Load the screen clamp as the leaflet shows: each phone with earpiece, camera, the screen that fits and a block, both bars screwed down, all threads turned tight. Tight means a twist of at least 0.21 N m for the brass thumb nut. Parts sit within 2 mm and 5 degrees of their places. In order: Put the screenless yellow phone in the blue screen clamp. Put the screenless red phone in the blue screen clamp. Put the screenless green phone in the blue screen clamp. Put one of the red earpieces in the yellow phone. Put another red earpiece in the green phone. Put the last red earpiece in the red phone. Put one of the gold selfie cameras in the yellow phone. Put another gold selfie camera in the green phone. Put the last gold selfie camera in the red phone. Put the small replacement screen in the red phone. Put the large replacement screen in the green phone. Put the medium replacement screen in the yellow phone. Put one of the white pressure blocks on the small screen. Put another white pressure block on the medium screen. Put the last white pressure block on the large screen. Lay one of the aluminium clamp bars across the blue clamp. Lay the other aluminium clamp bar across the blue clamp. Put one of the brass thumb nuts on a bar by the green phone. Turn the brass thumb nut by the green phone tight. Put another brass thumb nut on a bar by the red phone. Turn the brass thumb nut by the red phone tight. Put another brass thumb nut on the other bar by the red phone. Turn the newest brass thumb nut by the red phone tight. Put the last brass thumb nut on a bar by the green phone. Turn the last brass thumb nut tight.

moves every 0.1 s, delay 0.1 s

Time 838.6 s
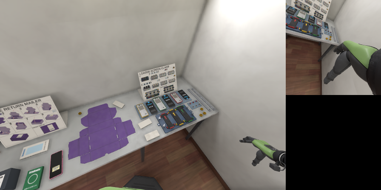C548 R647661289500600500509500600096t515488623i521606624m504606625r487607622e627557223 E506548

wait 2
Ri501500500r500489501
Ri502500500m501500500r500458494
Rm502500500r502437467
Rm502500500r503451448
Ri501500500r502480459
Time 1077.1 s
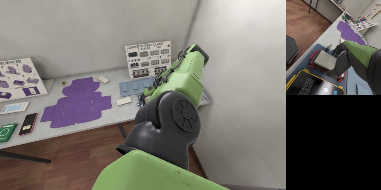C553 R510671368499600499402499478063t515508624i524585625m506586625r490540566e551562344 E432553

R500497499
R500491499e500491500
R500483499e500483500
R500477500e500478500
R500475500e500476500
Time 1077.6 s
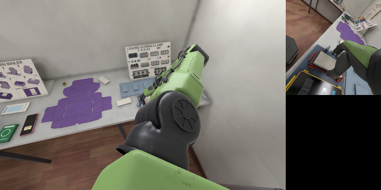C553 R510671368499600499402499478063t515508624i524585625m506586625r490540566e551562344 E432553

R500480499e500480500
R500489499e500489500
hold
hold
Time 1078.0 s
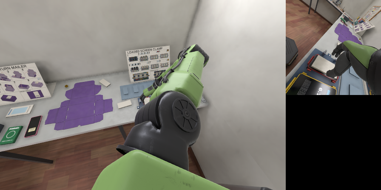C553 R510671368499600500402499478063t515508624i524585625m506586625r490540566e551562344 E432553

hold
hold
R495499508502504501500i500501500
R489498518503508503500
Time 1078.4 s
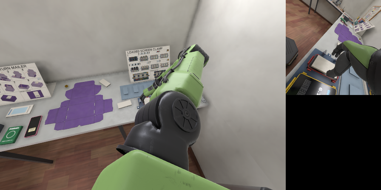C553 R510671369499600500402499479063t515508624i524585625m506586625r490540566e551562344 E432553

R484497526505513505500
R482496531506516506500
R482496532506517506500
R483497531505518506500
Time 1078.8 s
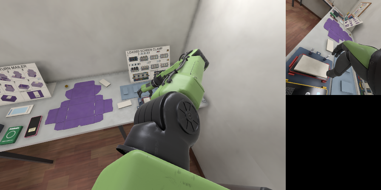C553 R503669380492599507400493497063t515508624i524586625m506586625r490540566e552566342 E432553

R485498529504518506500
R487499528504518505500
R489501526504518505500
R491502524503518505500
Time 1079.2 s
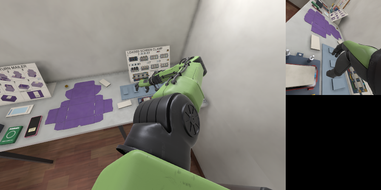C553 R497668392488598515404485522063t515508624i524586625m506586625r490540566e553572340 E432553

R492503523503518505500
R493504522503519504500
R494506520502519504500
R495506519502519504500
